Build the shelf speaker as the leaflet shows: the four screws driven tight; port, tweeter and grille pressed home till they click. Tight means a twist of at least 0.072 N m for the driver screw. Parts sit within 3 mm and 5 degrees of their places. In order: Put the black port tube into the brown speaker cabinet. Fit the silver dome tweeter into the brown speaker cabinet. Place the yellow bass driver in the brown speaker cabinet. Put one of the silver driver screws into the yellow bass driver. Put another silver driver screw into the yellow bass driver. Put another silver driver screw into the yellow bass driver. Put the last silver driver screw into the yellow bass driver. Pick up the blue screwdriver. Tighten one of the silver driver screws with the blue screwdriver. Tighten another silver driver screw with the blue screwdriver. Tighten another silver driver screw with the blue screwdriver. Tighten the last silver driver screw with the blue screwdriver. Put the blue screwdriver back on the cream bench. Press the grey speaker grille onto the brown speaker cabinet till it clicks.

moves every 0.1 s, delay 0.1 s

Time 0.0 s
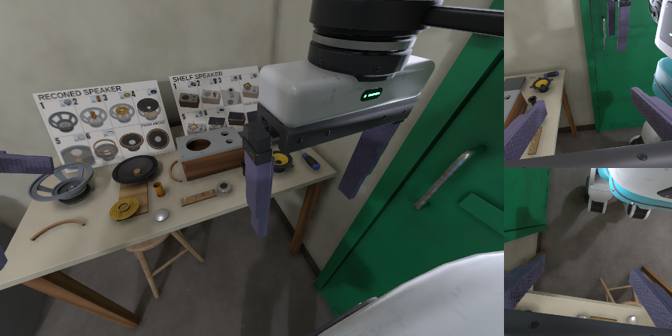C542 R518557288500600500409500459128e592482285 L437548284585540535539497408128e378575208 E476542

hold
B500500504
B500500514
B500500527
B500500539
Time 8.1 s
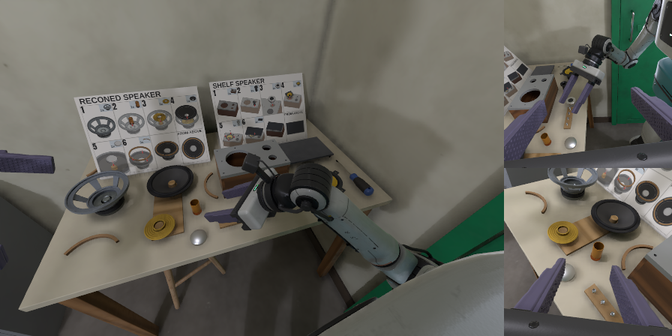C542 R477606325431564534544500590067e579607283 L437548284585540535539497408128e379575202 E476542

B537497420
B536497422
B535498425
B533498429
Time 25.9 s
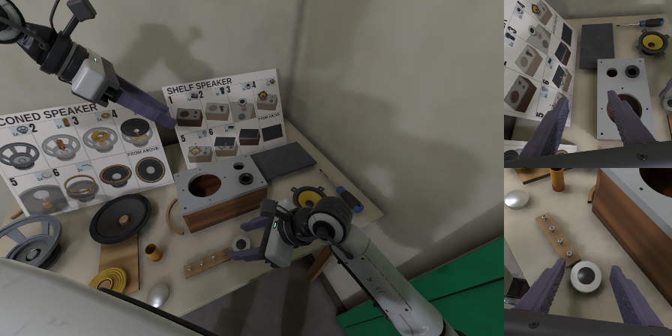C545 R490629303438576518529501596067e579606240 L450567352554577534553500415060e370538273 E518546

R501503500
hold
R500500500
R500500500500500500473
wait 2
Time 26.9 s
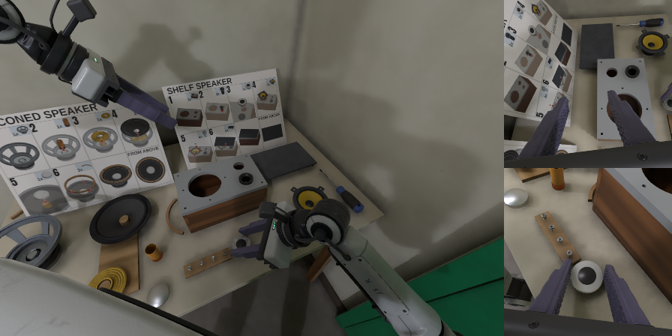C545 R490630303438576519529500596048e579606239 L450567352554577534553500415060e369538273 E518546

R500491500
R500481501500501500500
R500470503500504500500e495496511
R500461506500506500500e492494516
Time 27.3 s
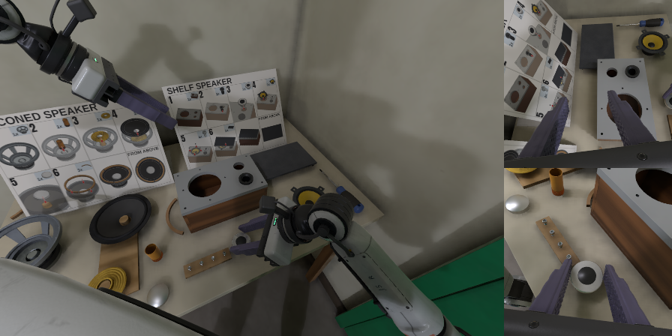C545 R490624304439576519531501595048e579605241 L450567352554577534553500415060e369538273 E518546

R499454509500507500490e491490522
R499453513500508500500
R499457523500509500500
R499465533500509501500
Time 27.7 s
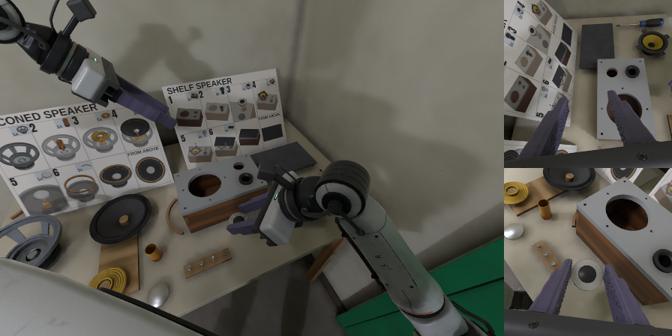C545 R490605309441576527542500591048e575601250 L450566352554577534553500415060e369538273 E518546

R498478542500509501500
R498489548501509500500e484484521
R498496552501510500500
R498499552501510500500
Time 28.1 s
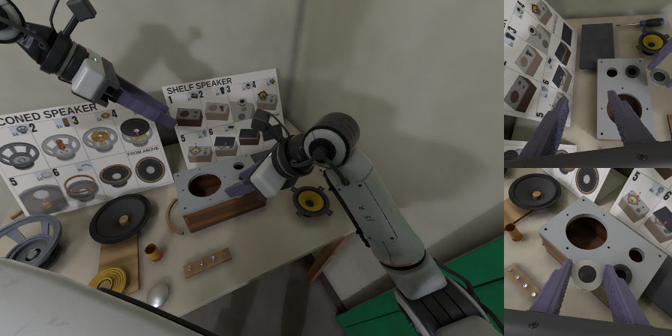C545 R489596328445576534554501584048e569592262 L450566352554577534553500415060e369538273 E518546

R499500550501509500500
R499501546502508500500
R499502539502507500500
R499504531501505500500
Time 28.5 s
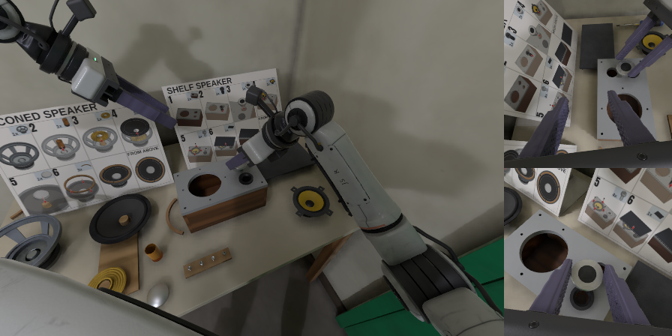C545 R488596349450577541564501577048e563583270 L450566352554577534553500415060e369538273 E518546

R500507520501503500500e498492505
R500510510e504497501
Re504500499
R500502501
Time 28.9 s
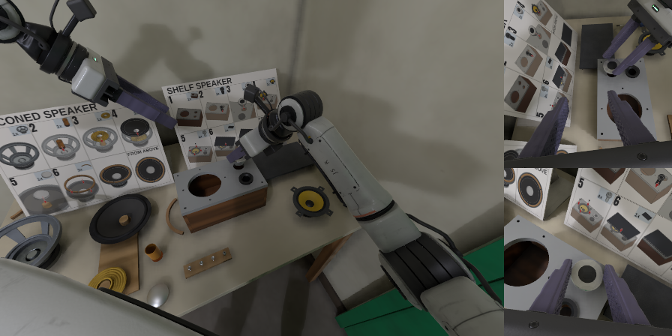C545 R488600356452576543567500574048e561579272 L450566352554577534553500415060e369538273 E518546

R500501500
hold
hold
R500503498502500500500
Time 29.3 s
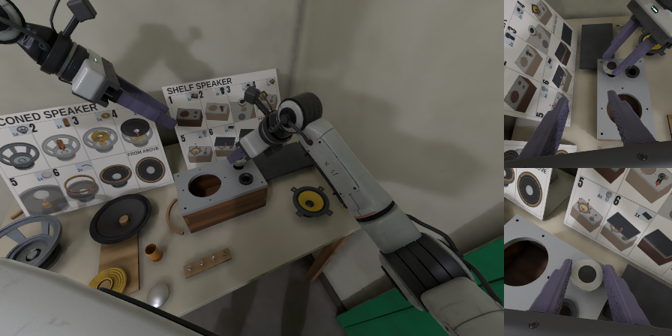C545 R488600356452576543567500574048e561580272 L450567352554577534553500415060e369538273 E518546

R499507497503500500500
R500508497
R500507499
R499509500
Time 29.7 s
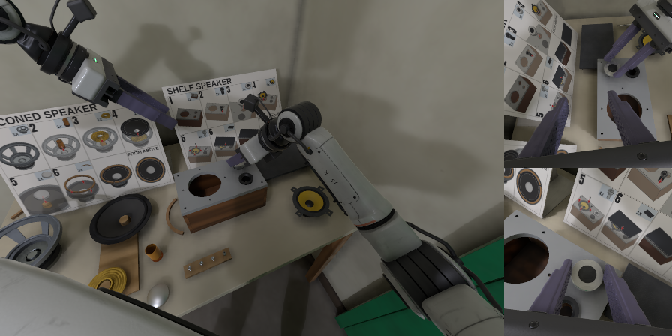C545 R488603355452575545567498574048e562582270 L450567352554577534553500415060e369538273 E518546

R500511500
R500510500
R500507500
R500505500
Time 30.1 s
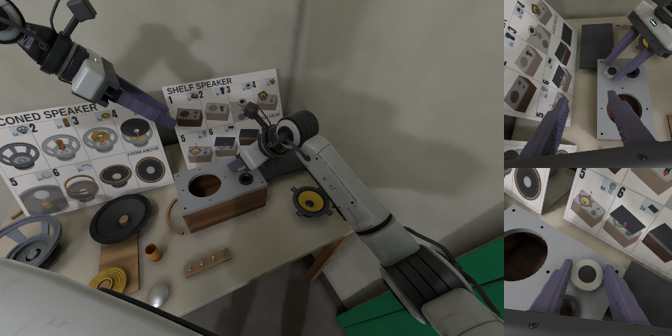C545 R487607356452575545567498574048e562584269 L450567352554577534553500415060e369538273 E518546

R501506499
hold
R500506500499500499500
hold
hold
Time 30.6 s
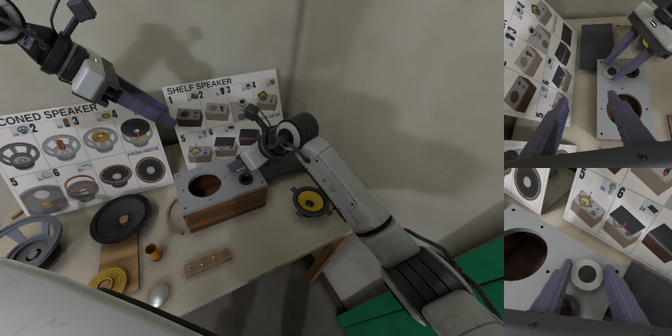C545 R488607356451574546567498574048e563585269 L450567352554577534553500415060e369538273 E518546

R500502500
R500498500
hold
hold
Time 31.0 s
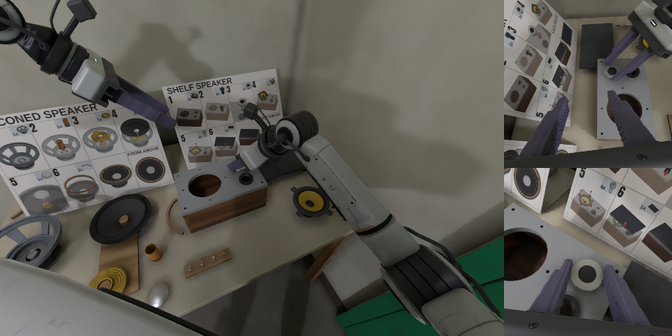C545 R488607355452575545567498574048e563584269 L450567352554577534553500415060e370538273 E518546

hold
hold
R500498500500500500514
R500498499500500500512
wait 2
R501499499
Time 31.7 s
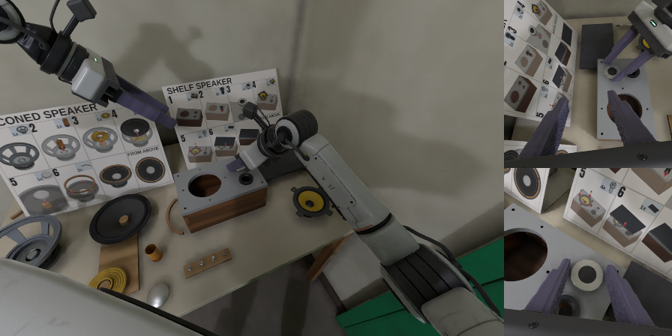C545 R487606355452575545567498574062e562584269 L450567352554577534553500415060e369538273 E518546

R502496499
R504491498
R505484496
R506481494
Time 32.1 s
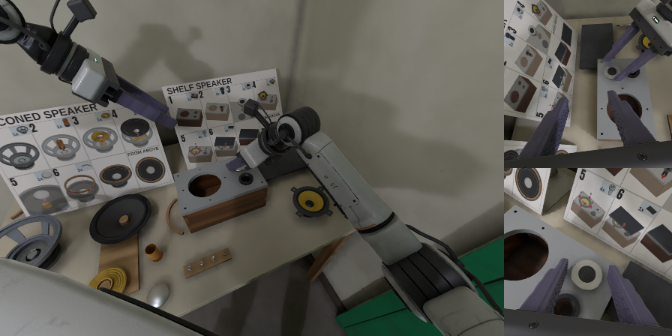C545 R488604355452575545567498574060e563583270 L450567352554577534553500415060e369538273 E518546

R504487496
hold
hold
hold
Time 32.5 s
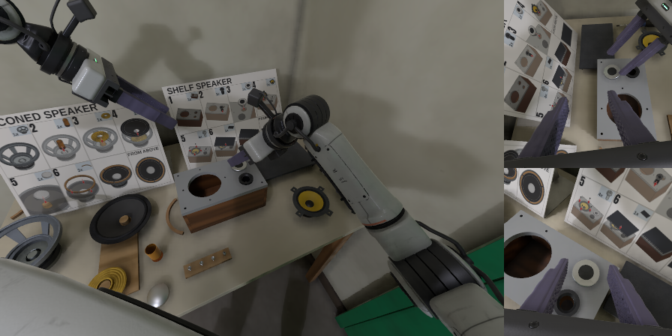C545 R490599353452575545567498574060e565581271 L450567352554577534553500415060e369538273 E518546

R507494495500502500500 L510505498500501501540
R516490489500503500500 L521510496499503504540
R527496482500505500500e519513488 L531515493498505506540
R536503478499506501500e524519481 L538519492498505508540e517496530
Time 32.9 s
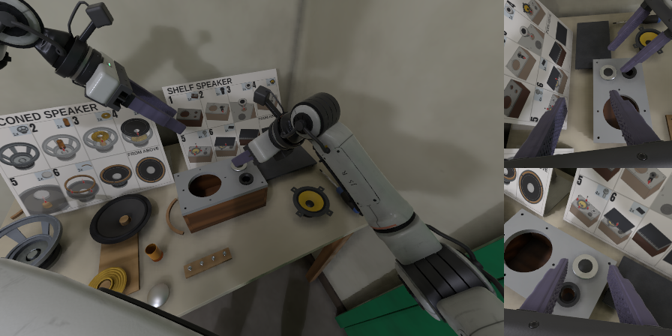C545 R495596350454575547569498572060e568582270 L457569351552579531550501413076e371538276 E518546

R541507475499507501500e528519476 L542521491498506509540
R543509474499507500500e530517473 L544520491498507509525
R544510474499507500500e530516471 L544522491497507509500
R544510474499507500500e530514469 L544522491497506509500
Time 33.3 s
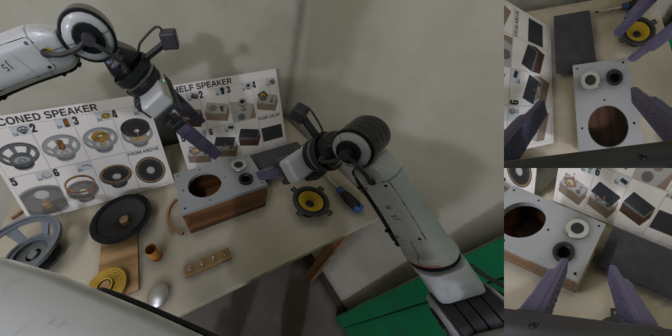C545 R513599339458575551577499564060e580591259 L475579347544587523541504409128e380536292 E518546

R544510473499507500500e529512467 L544522491497506509500
R544510473499507500500e528509465 L544522490498507509500
R544510474499507500500e527507463 L544521490498507508500
R544510474499507500500e526505461 L544521491497506508500
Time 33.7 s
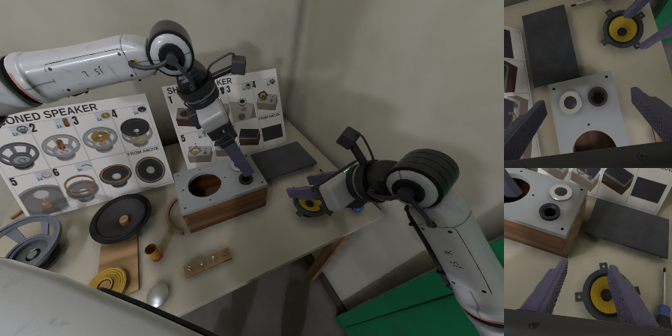C545 R532603327464575555583499555060e593596244 L495589343533593515531505405128e399535308 E518546

R544511473499507499500e525502459 L544522491497507509500
R544510474499507500500e523499456 L544521491498507509500
R542509475499507500500 L544521491498507508500
R539509476499506500500 L544521491498506508500
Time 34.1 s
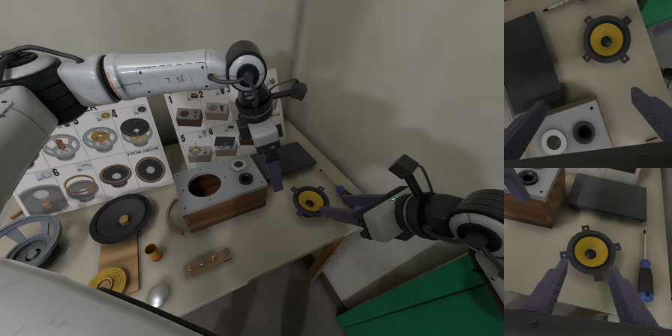C545 R552607316470576558589500546060e604597226 L514598339521597508520504402128e423535318 E518546

R533508480499505500500 L543521491498506509500
R527506484499504500500 L543520492498507508500
R520504488500503500500 L541521492498507508500
R514503492500503499500 L536523493498506507500
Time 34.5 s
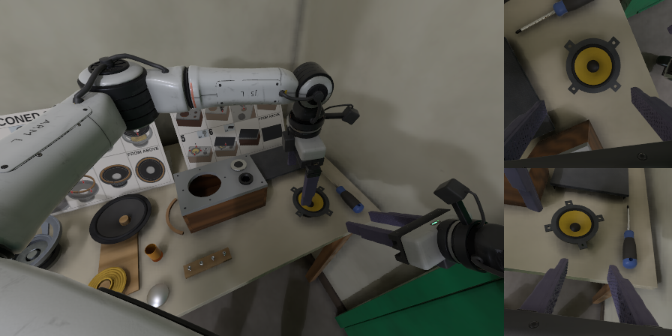C545 R566610308474576560592500539060e611594209 L534608335508600502510501401128e451537320 E518546

R507502495 L527524495499504505500
L516524497500503503500
R500500500 L507520500
L502516501
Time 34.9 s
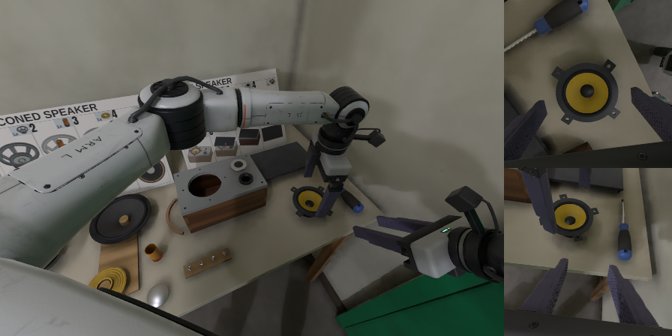C545 R568611306476576560593500537060e613592204 L544618333500600500504500400128e471542315 E518546

L500509501
hold
L500500500500500500500
hold
hold
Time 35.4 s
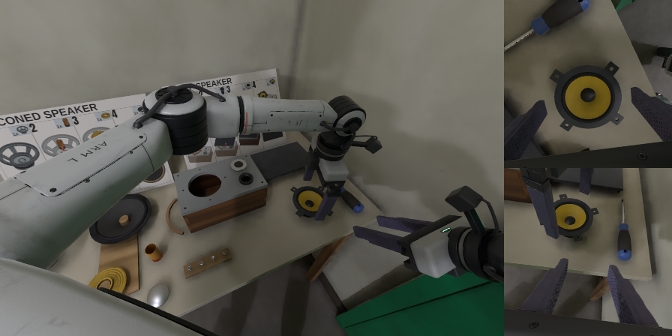C545 R568611306476576560593500537060e613592204 L544621333500600500504500400128e471545314 E518546

L499506500
L499511500
L499510500
L500506500
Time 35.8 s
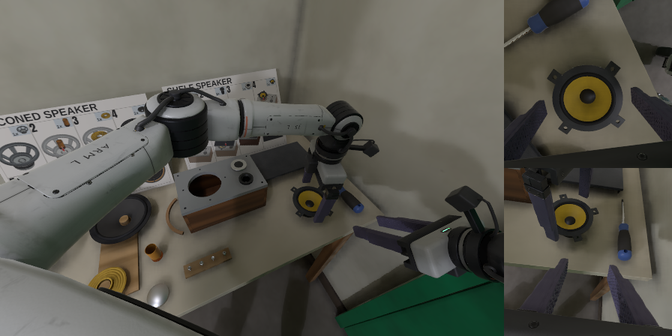C545 R568611306476576560593500537060e613592204 L544624333500600500504500400128e471546314 E518546

hold
hold
L500500500500500501470
hold
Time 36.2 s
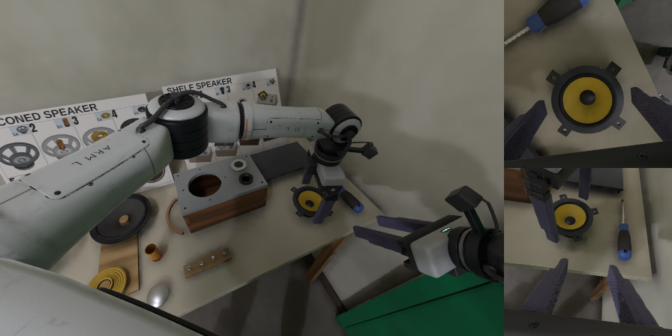C545 R568611306476576560593500537060e613592204 L544625333500600500504500400128e471547314 E518546

hold
hold
hold
hold
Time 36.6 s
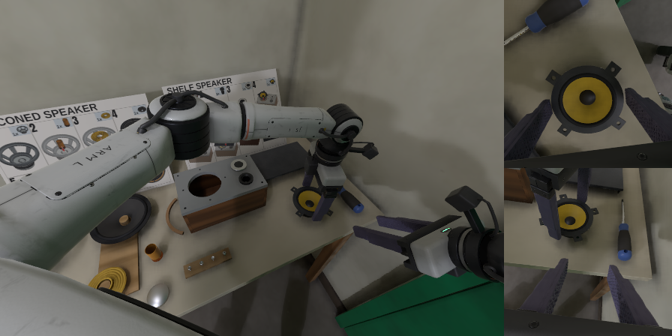C545 R568611306476576560593500537060e613592204 L544625333500600500504500400107e472547314 E518546

L500498500
L500491500500499500500
L499480500500497499500
L496466500500492499500
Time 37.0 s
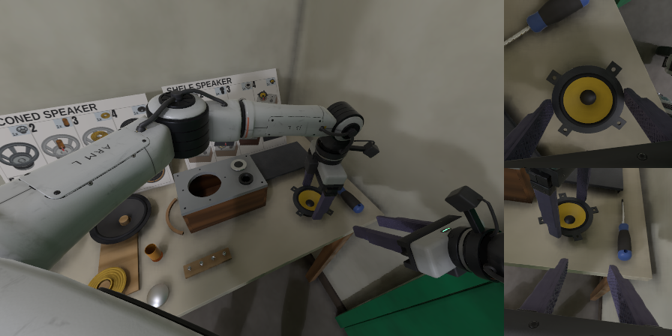C545 R568611306476576560593500537060e613592204 L543623333500600500505500400108e472546314 E518546

L493455500500487500500
L490450501500484500500
R500500500 L486450501500483500500
L475456501500483500500
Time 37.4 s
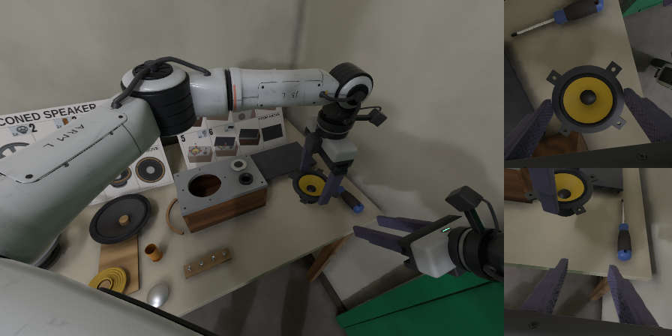C545 R568611306476576560593500537060e613592204 L540604333500600500525500403108e467537316 E518546

L465464501499482500500
L457477502499482500500
L451488503499482501500
L448496502499482501500
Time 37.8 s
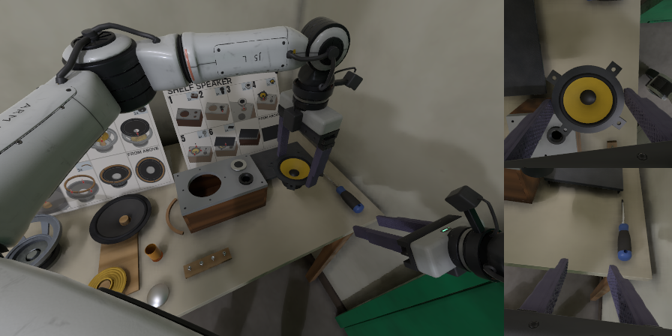C545 R568611306476576560593500537060e613592204 L524591334501600500551500414108e452529319 E518546

L447498502500482500500
L447499502500483500500
L447499503499483501500
L448500503499482501500
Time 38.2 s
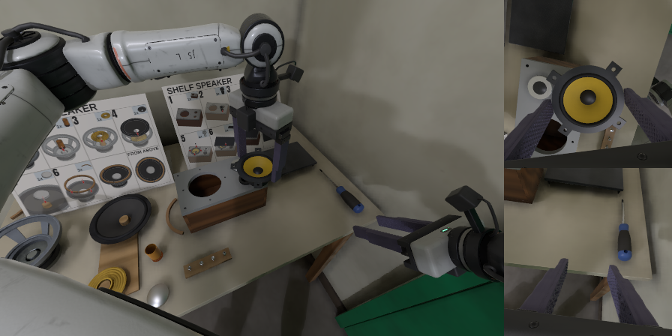C545 R568611306476576560593500537060e613592204 L501590335501600500572500431108e429529319 E518546

L448500502500482501500
L450499502500483500500e458500484
L453499502499484500500e461499482
L460501502499486501500
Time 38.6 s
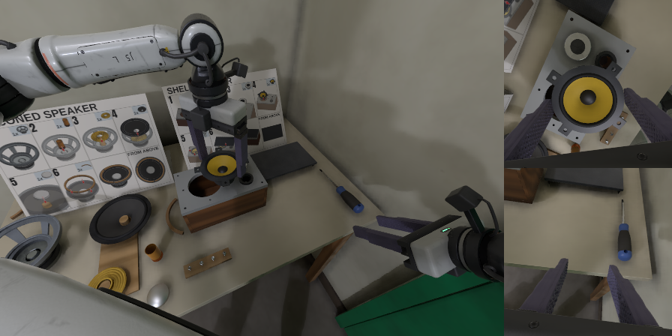C545 R568611306476576560593500537060e613592204 L478591336501600500588499452108e409530313 E518546

L468502502500490501500
L480506501500495500500
L490508500500498500500
L497505500
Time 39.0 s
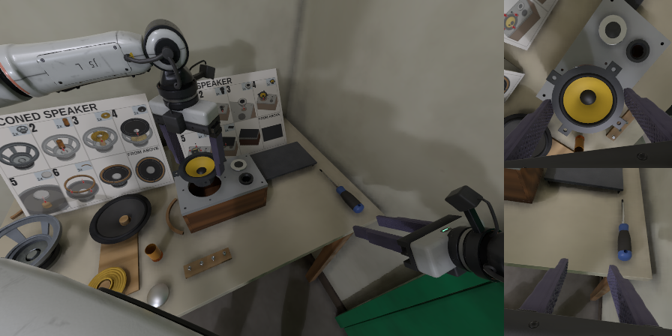C545 R568611306476576560593500537060e613592204 L466593337501600500593499464108e397532307 E518546

L500501500
hold
hold
L502505500499501501500
L503511501
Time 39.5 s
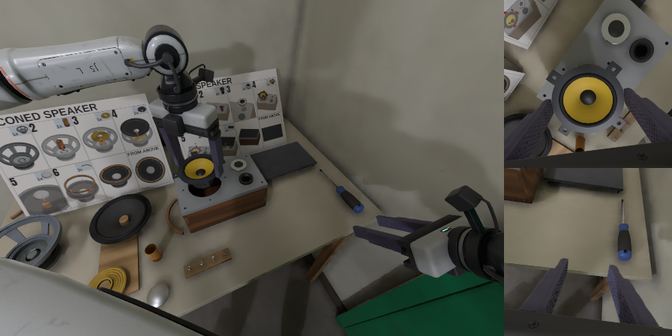C545 R568611306476576560593500537060e613592204 L466594337500600500593500464108e397532306 E518546

L502515501
L500516500
L500518499
L500517500
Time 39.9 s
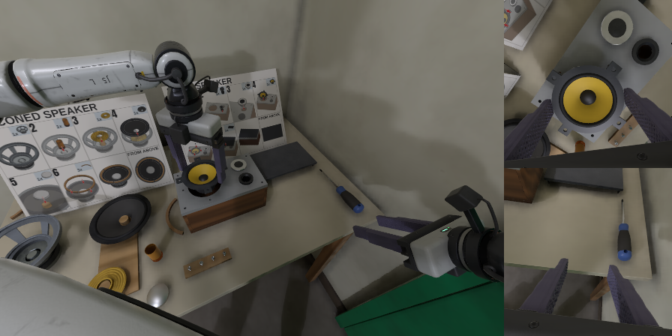C545 R568611306476576560593500537060e613592204 L466601337499600499593500464108e398535307 E518546

L500513500
L500508500
L500505500
L500504500
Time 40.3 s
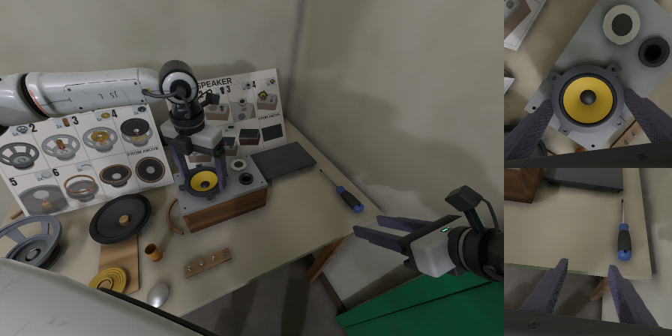C545 R568611306476576560593500537060e613592204 L466608337499600499593500464108e398537307 E518546

L500503500
L500502500
hold
hold
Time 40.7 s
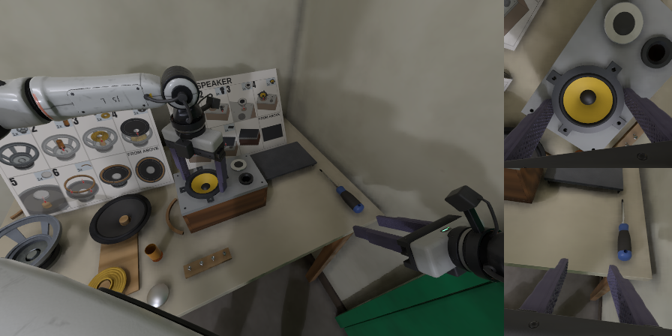C545 R568611306476576560593500537060e613592204 L466610337499600499593500464108e398538307 E518546

L500500499500500500514
L500500499500500500510
hold
hold
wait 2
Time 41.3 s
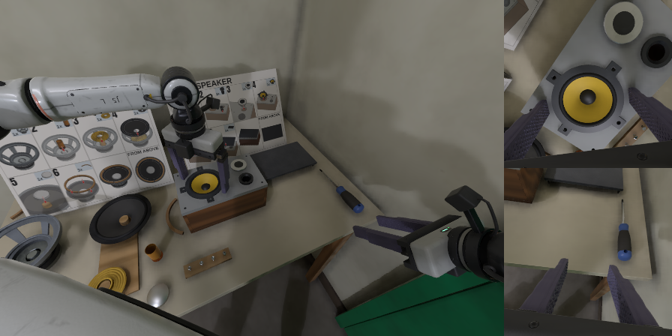C545 R568611306476576560593500537060e613592204 L466610337500600499593500464118e398538307 E518546

L500499500
L500494501
L500487501
L500480500
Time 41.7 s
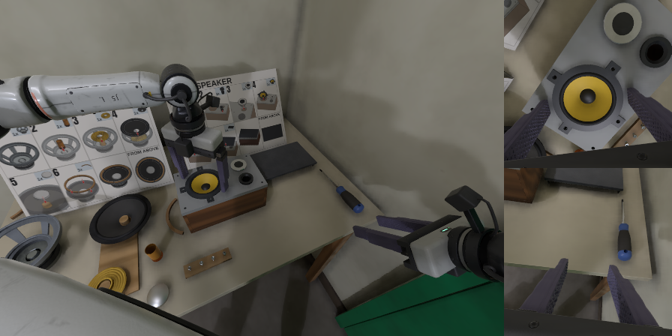C545 R568611306476576560593500537060e613592204 L466608337499600499593500464118e398538307 E518546

L500478500
L500486500
hold
L500500500
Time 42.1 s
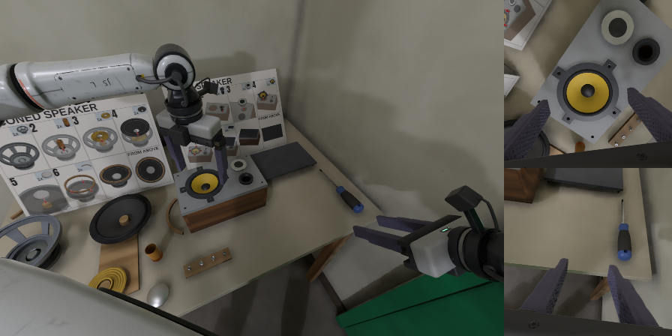C545 R568611306476576560593500537060e613593204 L466601337500600499593500464118e398535307 E518546

hold
R500499499500501500500
R503496497500506501500
R505493495500511501500
R504496498500513500500
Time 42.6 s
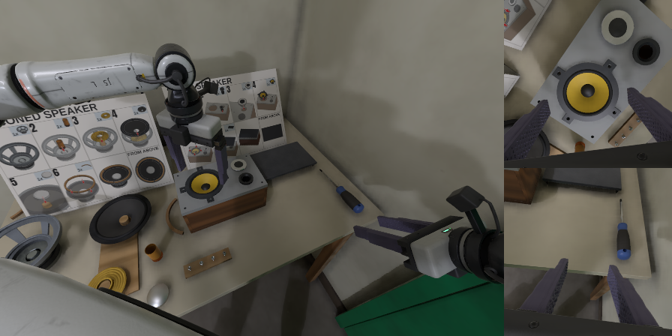C545 R569610305478576561594500534060e613593204 L466601337499600499593500464118e398535307 E518546

R502502502499513500500
R501506505499511500500 L500500500
R500507505500509500500
R500504503500506500500
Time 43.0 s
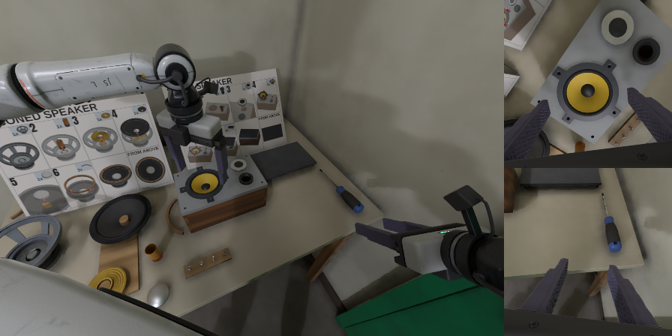C545 R570610306489577563599501516060e609596206 L466601337499600499593500464118e398535307 E518546

hold
hold
hold
B500500505
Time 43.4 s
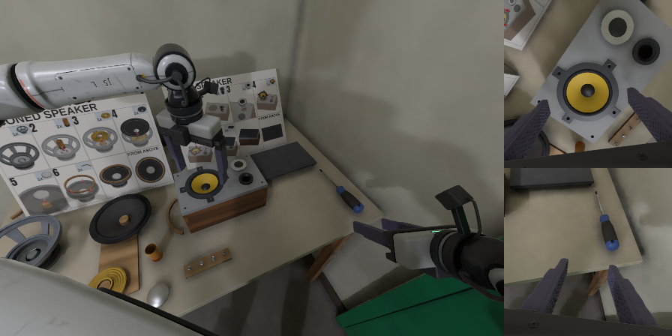C545 R570611306493577564599501510060e608598208 L466601337499600499593500464118e398535307 E518546

B500500519
R499500500 L499500500 B500500537
L498500500 B500500550
B500500554
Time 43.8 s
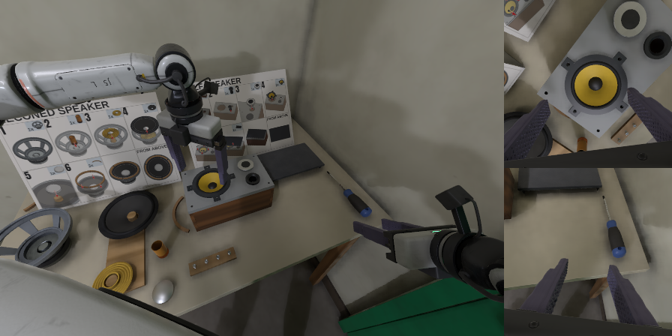C545 R570611306493577564599501510060e607598208 L466601337499600499593500464118e398535307 E518546

B500500549
R500500500 B500500536
B500500517
R501500500 L502500500
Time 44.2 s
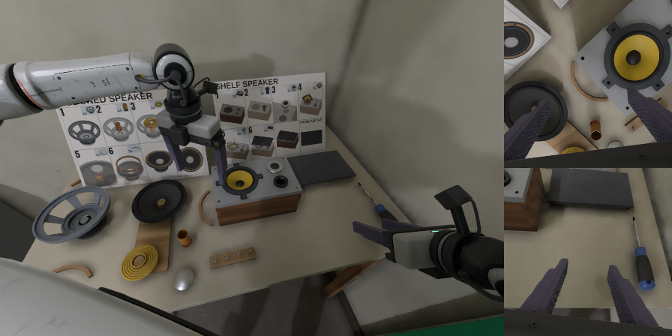C545 R570611306493577564599501510060e608598208 L466601337500600499593500464118e398535307 E518546

hold
L500500500
hold
hold
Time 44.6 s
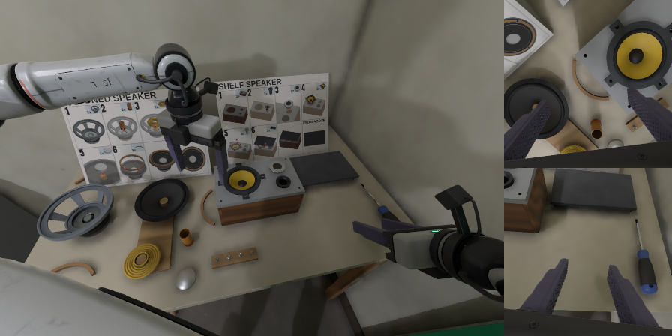C545 R570611306493577564599501510060e608598208 L466601337499600499593500464118e398535307 E518546

hold
L505500492500499500460
L511500482500498500460
L518500473500497500460
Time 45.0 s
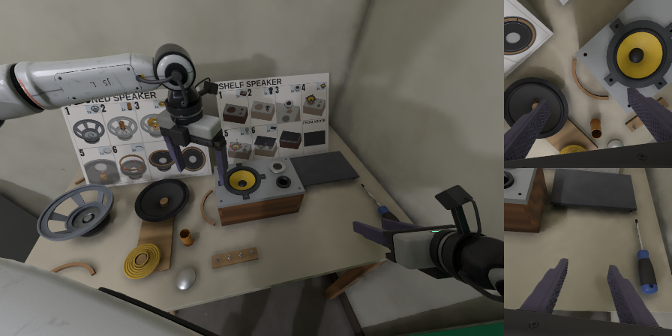C545 R570611306493577564599501510060e608598208 L467601336499600499593500464118e398535307 E518546

L522500467500496500500
L524502463500496500460
L524505461500495500460
L524512461500495499460
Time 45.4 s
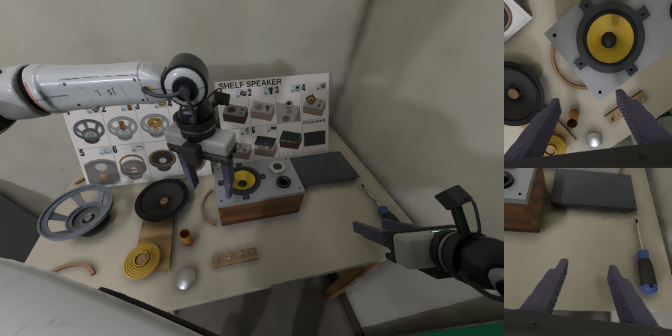C545 R570611306493577564599501510060e608598208 L476601322499600500595501469078e402535310 E518546

L524519464500495499460
L521527468499495500460e523507511
L518533472499495500476e523512510
L515534476500496499500
